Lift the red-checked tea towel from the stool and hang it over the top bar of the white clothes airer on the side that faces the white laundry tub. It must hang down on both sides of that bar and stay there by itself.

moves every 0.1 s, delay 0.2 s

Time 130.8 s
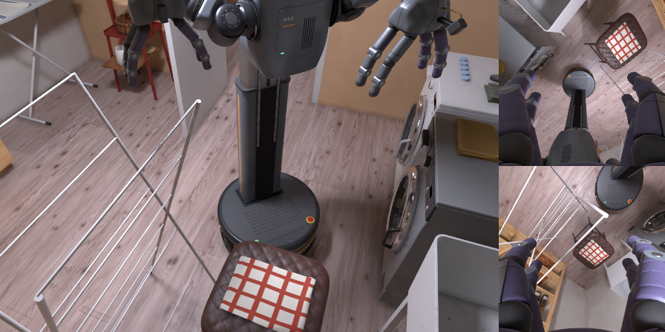C545 R455602430500600500591500542151t522413676i522587676m478587676r478413676e409568520 L585601417500600500409500458151t522588676i522412676m478412676r478588676e623555515

hold
R500497500 L500498500
R500491500e500491500 L500491500e500491500
R500483500e500482500 L500483500e501482500
R500477501e500478500 L500477501e500478500
R501474502e501478499 L501474501e498479500
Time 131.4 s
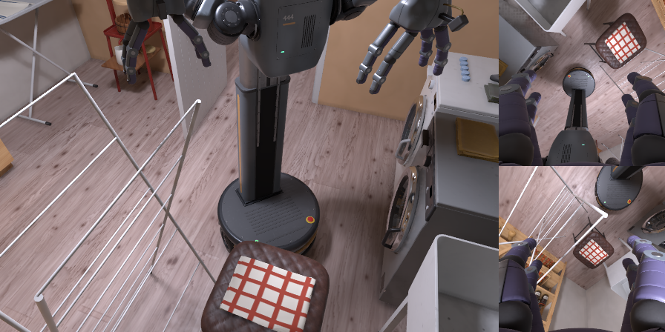C545 R455599429500600500591500542151t522413676i522587676m478587676r478413676e410567520 L585598417500600500409500458151t522588676i522412676m478412676r478588676e623554515

R501475501e501479500 L501475501e498479500
R500479500e500480500 L500480500e500480500
R500481500e500480500 L500482500e501480500
R500482500e500480500 L500481500e501480500
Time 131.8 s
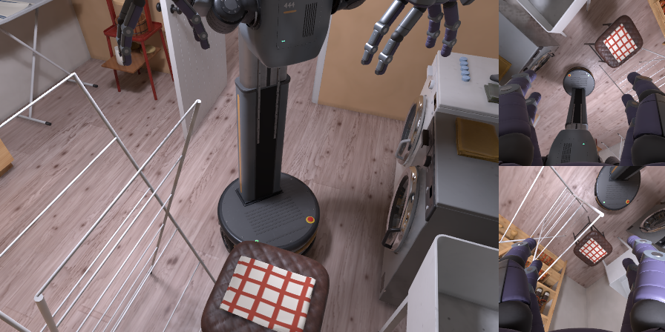C545 R455588430500600500591500542151t522413676i522587676m478587676r478413676e410557520 L585587417500600500409500458151t522588676i522412676m478412676r478588676e622544515

R500485500e499481501 L500484500e502481500
R500492500e499488501 L500492500e502486500
hold
hold
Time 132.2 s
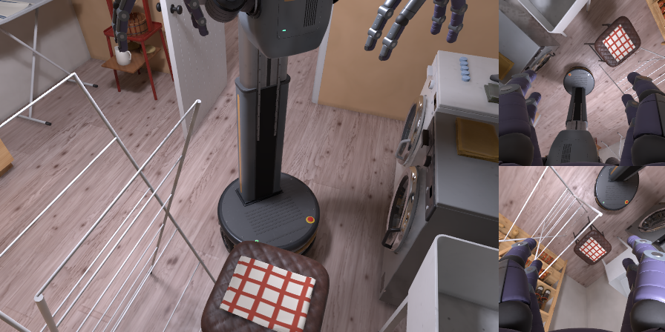C545 R455581430500600500591500542151t522413676i522587676m478587676r478413676e410548520 L585579417500600500409500458151t522588676i522412676m478412676r478588676e623535515

hold
R500499500
L500499501
hold
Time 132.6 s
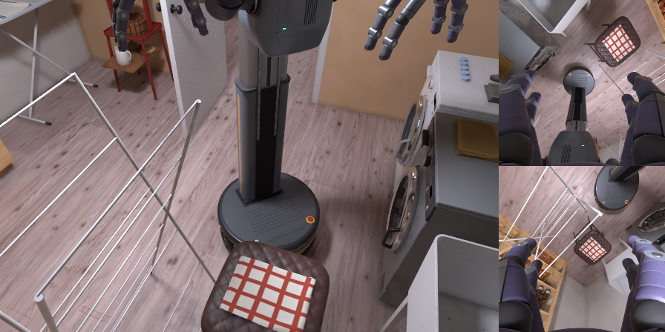C545 R455581430500600500591500542151t522413676i522587676m478587676r478413676e409547520 L585580417500600500409500458151t522588676i522412676m478412676r478588676e623534515

R500500501
R499501500500501499500
R497503498500502498500e496507499
R496504498500503497500e494510498
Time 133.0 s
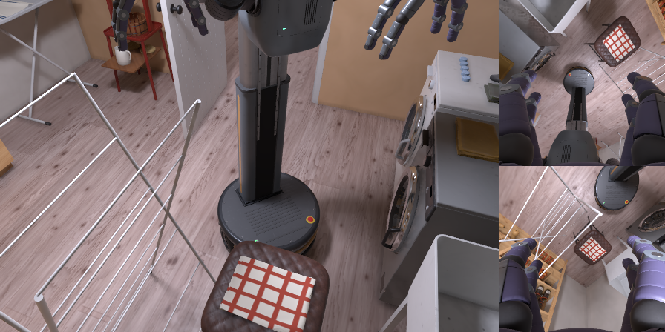C545 R454581430500600500591500542151t522413676i522587676m478587676r478413676e409547521 L585579417500600500409500458151t522588676i522412676m478412676r478588676e623534515

R495505498500503496500e494511499
R494507498501503496500e493512498
R495508498501504496500e492514497
R496509496501504495500e492515497
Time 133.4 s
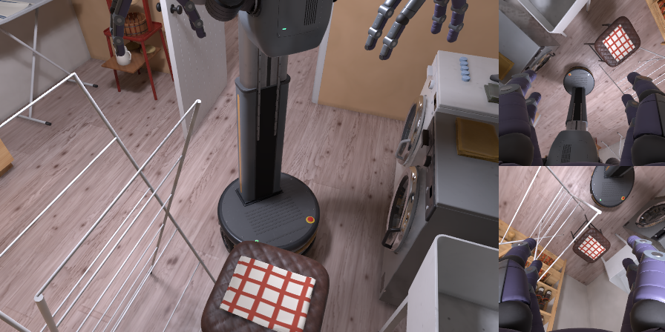C545 R453583429505600500592495538151t522413676i522587676m478587676r478413676e407551520 L585579417500600500409500458151t522588676i522412676m478412676r478588676e623534515

R496511496501504494500e492517496
R496512495501504494500e491520495
R497513494501505494500e491521494
R499515494502505494500e492521492
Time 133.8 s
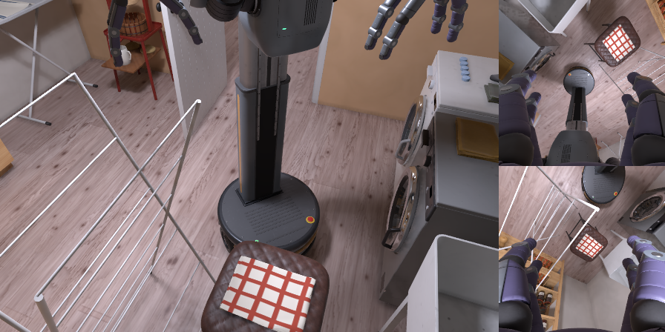C545 R451588427514599501594486532151t522413676i522587676m478587676r478413676e404558519 L585579417500600500409500458151t522588676i522412676m478412676r478588676e623534515

R501515493502504493500e492524490
R503516492503504493500e493524488
R506516491503504494500e494524487 L501500500
R508517490503504494500e496523484
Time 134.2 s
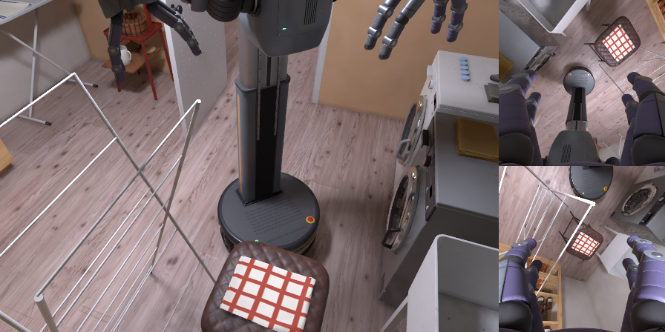C545 R451594424525597502594476525151t522413676i522587676m478587676r478413676e400568515 L585579417500600500409500458151t522588676i522412676m478412676r478588676e623534515

R511517490503503494500e497523483
R514516490504502495500e498522482
R516515489504502495500e500520480
R519514489504502496500e501521479
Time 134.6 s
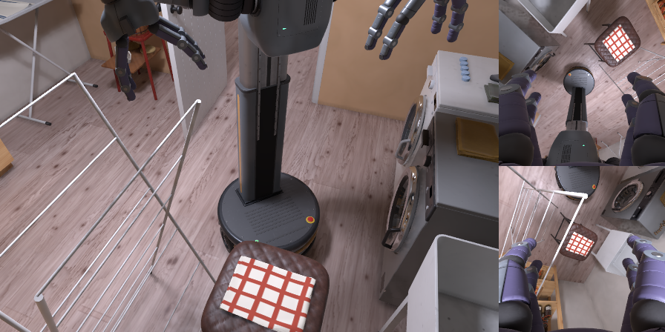C545 R455602420534594506592466518151t522413676i522587676m478587676r478413676e398579509 L585579417500600500409500458151t522588676i522412676m478412676r478588676e623534515

R522512489503502497500e503519477
R524511489503501497500e504517477
R525510490503501498500e506512476
R526508490503501499500e506510477
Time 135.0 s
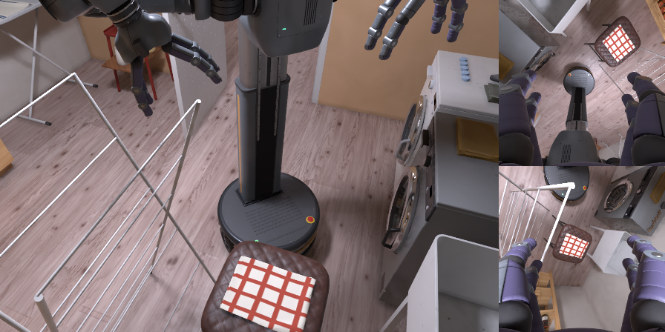C545 R464608415540591510590459513151t522413676i522587676m478587676r478413676e398587499 L585579417500600500409500458151t522588676i522412676m478412676r478588676e623534515

R526507491503500500500e508508475
R526505492503500500500e508506475
R527504492502500501500e510502478
R526502493501500502500e509499478
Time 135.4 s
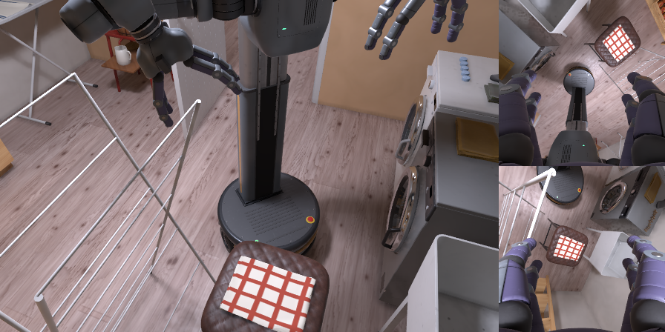C545 R476612410541590515590458510151t522413676i522587676m478587676r478413676e401592488 L585579417500600500409500458151t522588676i522412676m478412676r478588676e623534515

R525501494501500503500e511499480
R524500494501501503500
R523500495501501503500
R521498496500501504500e510493484 Le500500500
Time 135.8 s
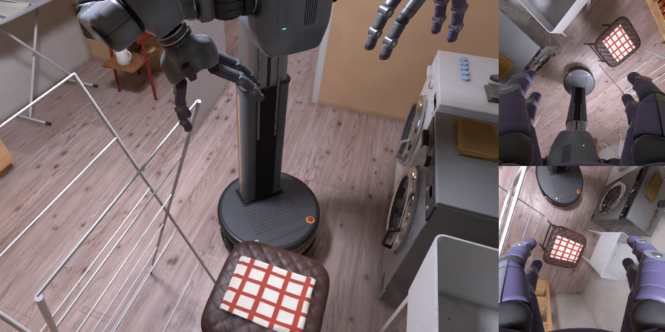C545 R487613407537591517591461509151t522413676i522587676m478587676r478413676e406593478 L585579417500600500409500458151t522588676i522412676m478412676r478588676e623534515

R519497496499501504500
R520496496499501505500
R519496496499501505500
R515497497499501504500e509490490
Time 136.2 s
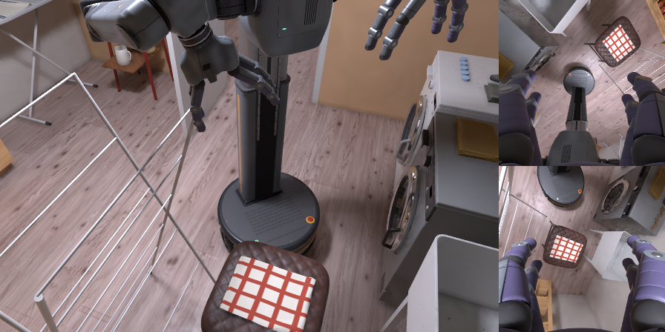C545 R495612405533593517594465508151t522413676i522587676m478587676r478413676e410591471 L585579417500600500409500458151t522588676i522412676m478412676r478588676e623534515

R512497497499501504500e507488493
R510496498498501504500e507489493
R508497499499501503500e507492493
R507497499499501502500e505494495
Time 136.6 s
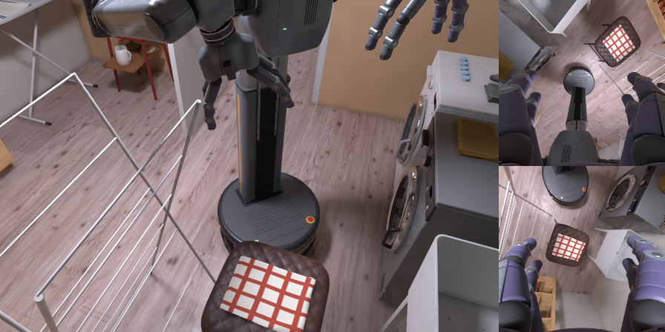C545 R502611403526595516596472507151t522413676i522587676m478587676r478413676e415586465 L585580417500600500409500458151t522588676i522412676m478412676r478588676e623534515

R506497498499501502500e504493497
R504498499499501502500
R503498499499501502500
R502499500
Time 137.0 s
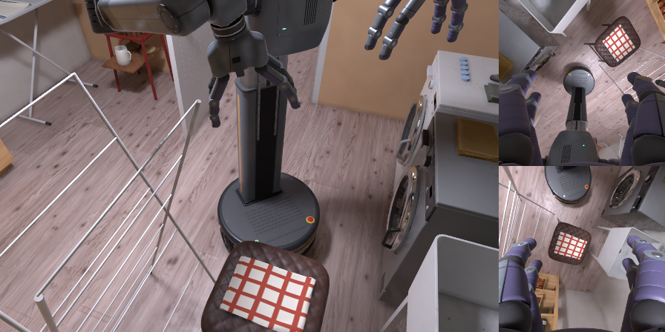C545 R504610403523596514597476506151t522413676i522587676m478587676r478413676e417582463 L585580417500600500409500458151t522588676i522412676m478412676r478588676e623534515

hold
hold
hold
hold
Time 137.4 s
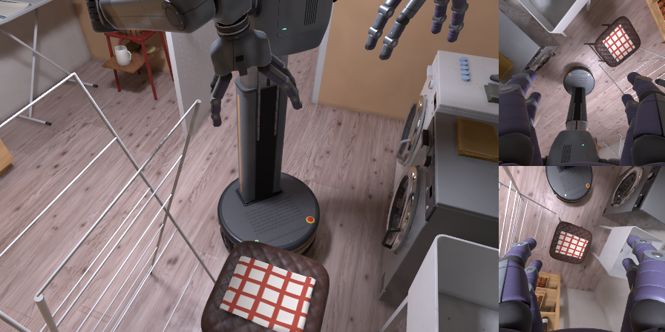C545 R505609402521597513597478505151t522413676i522587676m478587676r478413676e418581462 L585579417500600500409500458151t522588676i522412676m478412676r478588676e623534515

hold
R503509497499501501500t500508500i500492500m500492500r500508500
R506520493498502501500t500512500i500488500m500488500r500512500
R508529490497503501500t500511500i500489500m500489500r500511500
R509535488496503502500t500508499i500489499m500489499r500511499
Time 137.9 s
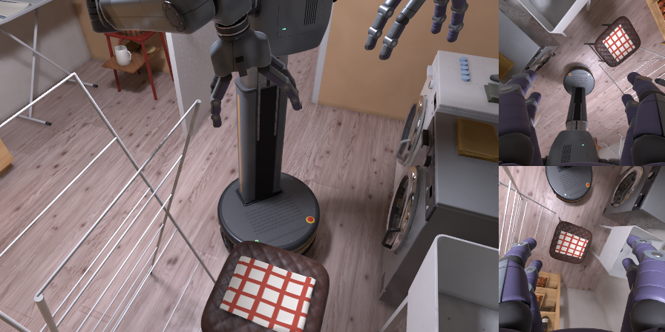C545 R505611402521597512597478505151t522414676i522585676m478585676r478415676e418582462 L585579417500600500409500458151t522588676i522412676m478412676r478588676e623534515

R509537487496503502500t500505500i500489500m500489500r500511500
R509537487496504502500t500505500i500489500m500489500r500511500
R509537488496504502500t500506500i500488500m500488500r500512500
R510537488496503502500t500508500i500489500m500489500r500511500e506499494
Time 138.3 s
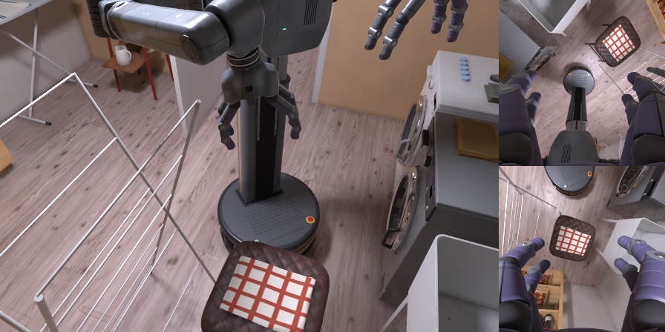C545 R509626396519598507598481501123t522428676i522569676m478569676r478431676e419584461 L585579417500600500409500458151t522588676i522412676m478412676r478588676e623534515

R510537488496503502500t500508500i500489500m500489500r500511500
R509536487496504502500t500509500i500488500m500488500r500512500
R509537487496504502500t500509500i500488500m500488500r500512500
R509537487496504502500t500509500i500488500m500488500r500512500
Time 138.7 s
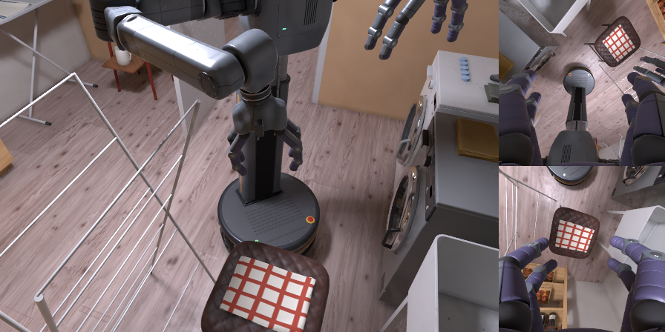C545 R513643390515599501599485497101t522436676i522556676m478556676r478444676e422584458 L585579417500600500409500458151t522588676i522412676m478412676r478588676e623534515

R509537488495503502500t500509500i500488500m500488500r500512500
R509536488495503502500t500509500i500488500m500488500r500512500
R510536488496504502500t500511500i500488500m500488500r500512500
R510537487496504502500t500512500i500488500m500488500r500512500e515502488
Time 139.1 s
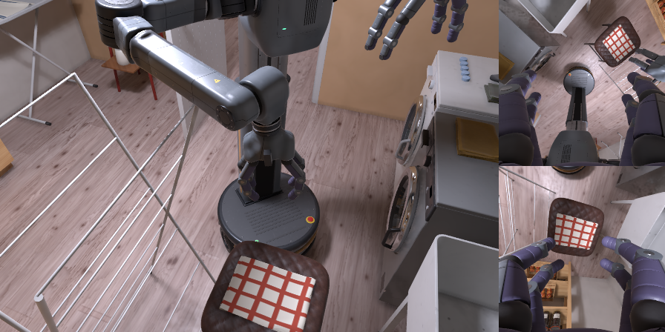C545 R517660384511599494599488492075t522448676i522542676m478542676r478458676e426586453 L585579417500600500409500458151t522588676i522412676m478412676r478588676e623534515

R509537487496503502500t500512500i500495500m500495500r500505500e516502488
R510536487496503502500t500512500i500494500m500494500r500506500e517504488
R510537488495503502500t500512500e518505488
R509537488495504502500t500503499i500493498m500493498r500507498
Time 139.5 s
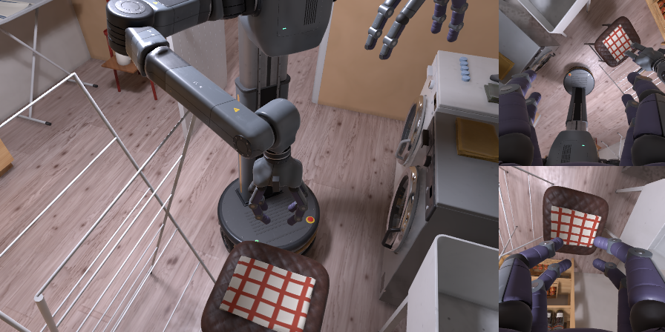C545 R521676378507599489599491487048t522462676i522529676m478529676r478471676e433587448 L585579417500600500409500458151t522588676i522412676m478412676r478588676e623534515

R509537487496504502500t500509497i500483495m500483495r500517495
R509536487496503502500t500503499i500497499m500497499r500503499
R509537487496503502500t500509498i500491497m500491497r500509497
R510537487496504502500t500499502i500509503m500509503r500491503
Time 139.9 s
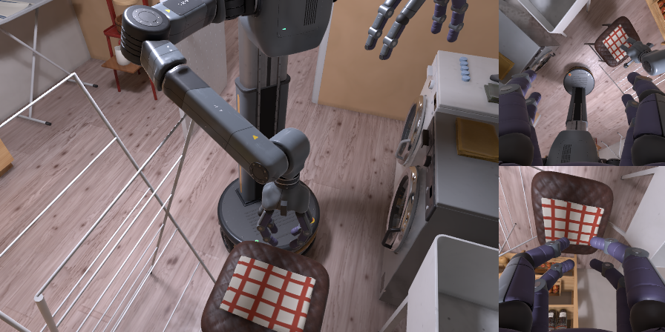C545 R525693372503598483598494483030t522472675i522521674m478521674r478479674e443590442 L585579417500600500409500458151t522588676i522412676m478412676r478588676e623534515

R510537488495504502500
R509536488495503502500
R509536487496503502500e529514492
R510537487496504502500
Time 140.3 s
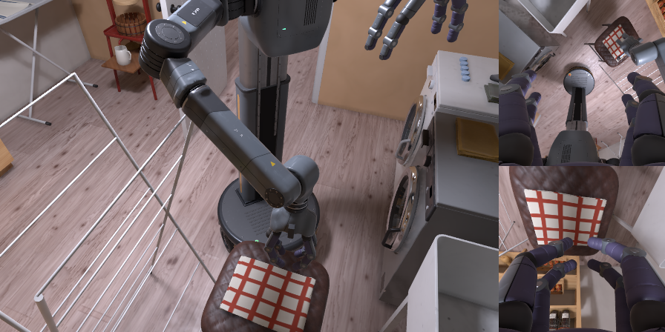C545 R529710366499597477597496477027t522475676i522522675m478522675r478478675e454596437 L585579417500600500409500458151t522588676i522412676m478412676r478588676e623534515

R510537487495504502500i500501500m500501500r500499500
R509537487495503502500
R509536487496503502500
R509536487496503502500
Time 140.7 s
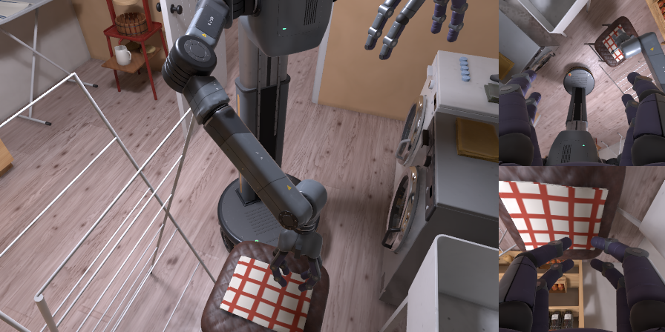C545 R533727360494596472596498472031t522474676i522525676m478525676r478475676e468605433 L585579417500600500409500458151t522588676i522412676m478412676r478588676e623534515

R509533488496503502500
R507528490496503502500
R506521492497502501500
R504515494498501500500
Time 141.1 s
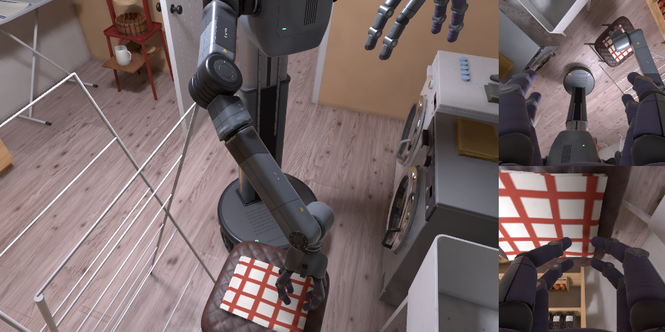C545 R537743355489594468595500468032t522474676i522525676m478525676r478475676e483617434 L585579417500600500409500458151t522588676i522412676m478412676r478588676e623534515

R502508497498501500500
hold
hold
hold
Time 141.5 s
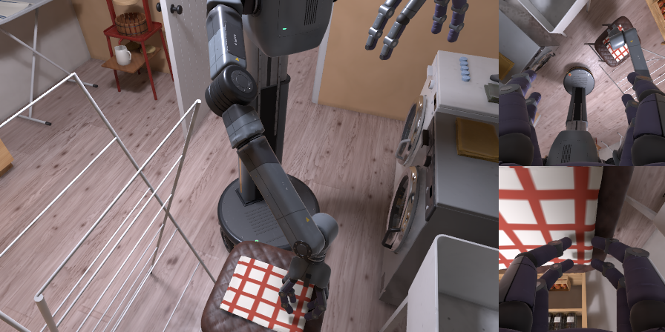C545 R539750352487593465594500466032t522474676i522526676m478526676r478475676e490624437 L585579417500600500409500458151t522588676i522412676m478412676r478588676e623534515

R500500500
R499504500
R499508501
R500509501
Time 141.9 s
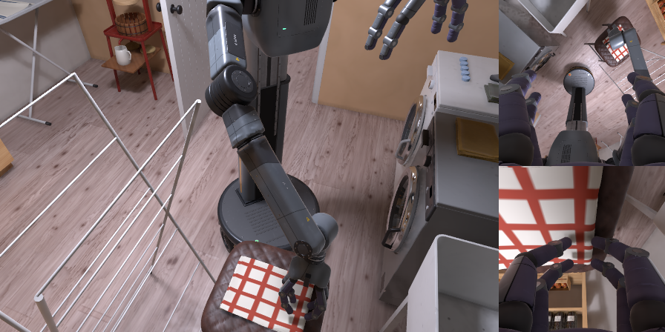C545 R539750352487593465594500466032t522474676i522526676m478526676r478475676e490624437 L585579417500600500409500458151t522588676i522412676m478412676r478588676e623534515

R500507500
hold
R500505501
R500504500
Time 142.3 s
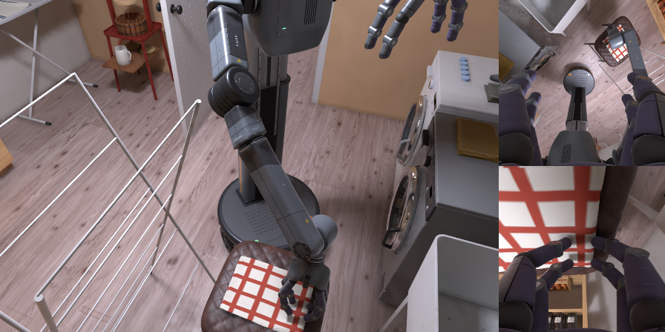C545 R539752352487593465594500466032t522474676i522525676m478526676r478475676e492626438 L585579418500600500409500458151t522588676i522412676m478412676r478588676e623534515

hold
R499503501
Rt501504500i500497500m500496500r500504500
Rt500505500i500495500m500495500r500505500
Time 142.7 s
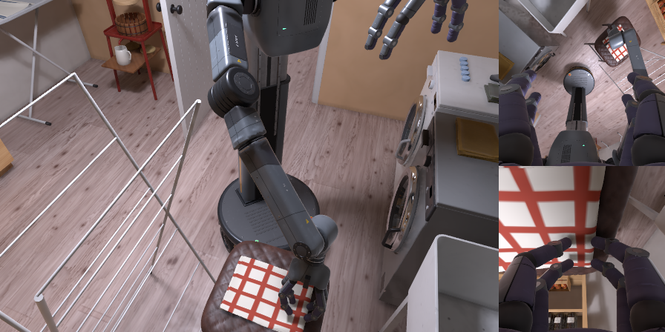C545 R539752352487593465594500466032t522474676i522525676m478526676r478475676e492626438 L585579417500600500409500458151t522588676i522412676m478412676r478588676e623534515

R500503500m500495500r500505500
Rt500504500i500495500m500495500r500505500
Rt500504500i500495500m500495500r500505500
Rt501504500i500495500m500495500r500505500
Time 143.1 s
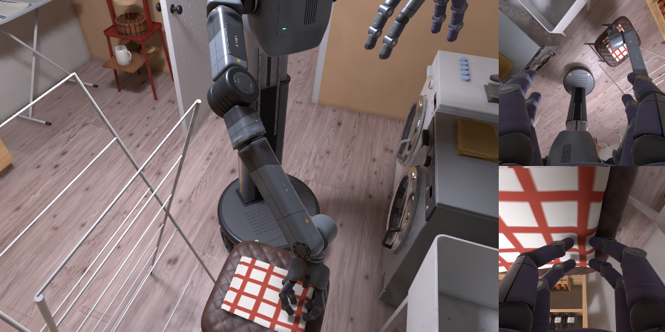C545 R539752352487593465594500466024t522479676i522521676m478521676r478479676e491626437 L585579418500600500409500458151t522588676i522412676m478412676r478588676e623534515

Rt501504500i500495500m500495500r500505500
Rt501504500i500495500m500495500r500505500
Rt500504501i500495500m500495500r500505500
Rt500504501i500495500m500495500r500505500
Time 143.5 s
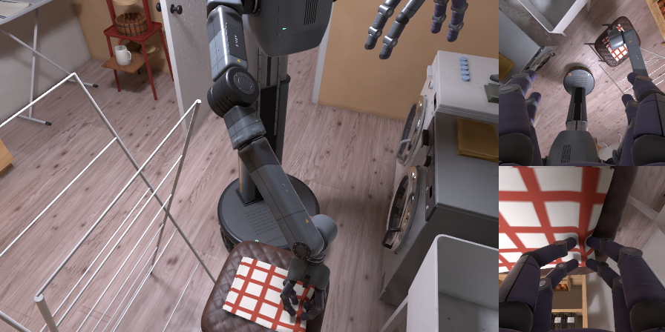C545 R539752352487593465594500466014t522483675i522516676m478515676r478485676e491626437 L585579418500600500409500458151t522588676i522412676m478412676r478588676e623534515

Rt500504500i500495500m500494500r500506500
Rt501500500i500494500m500494500r500506500
Rt500499500i500493500m500494500r500506500
Ri500493499m500494499r500506499
